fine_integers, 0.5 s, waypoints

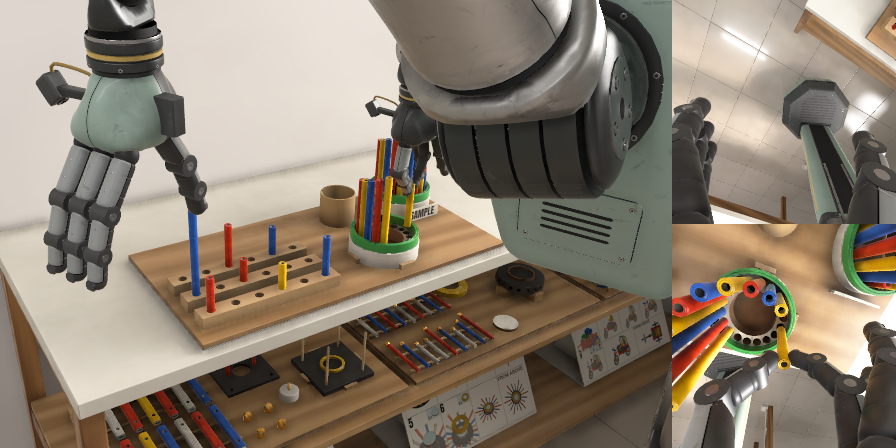R 399 -340 136, 0 -7 -100, -5 -100 7, 6, tips 0 -13 145, 23 79 145, 0 11 146, -23 84 143. L 389 290 324, 0 0 -100, 0 -100 0, 126, tips 0 76 145, 23 -74 147, 0 -74 147, -23 -74 147. Base. Camera -40 701 633, 43 -78 -46, -86 -51 5
39917,-34031,13560,30716,-730,11,642,0,-1327,14456,2303,7875,14510,0,1085,14570,-2303,8357,14335,38866,29029,32354,31407,10,-33,12610,0,7575,14486,2303,-7410,14652,0,-7409,14652,-2303,-7409,14652,0,0,0

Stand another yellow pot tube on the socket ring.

39851,-34033,11261,30718,-727,10,0,0,-424,14118,2303,7865,14517,0,-248,14015,-2303,8908,13961,38885,29007,32354,31406,16,-22,12610,0,7575,14486,2303,-7410,14652,0,-7410,14652,-2303,-7410,14652,6,8,2
